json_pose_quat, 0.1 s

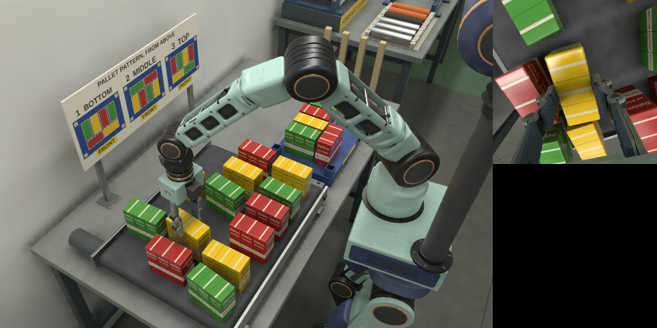R 506 204 128, 0 0 -100, -24 -97 0, 51. Base. Camera 56 843 1065, 29 -66 -69, -91 -41 0
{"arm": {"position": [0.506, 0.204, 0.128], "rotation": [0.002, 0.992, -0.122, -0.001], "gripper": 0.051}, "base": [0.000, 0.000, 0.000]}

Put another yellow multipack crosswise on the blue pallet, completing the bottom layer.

{"arm": {"position": [0.506, 0.204, 0.187], "rotation": [0.000, 0.992, -0.123, 0.001], "gripper": 0.038}}
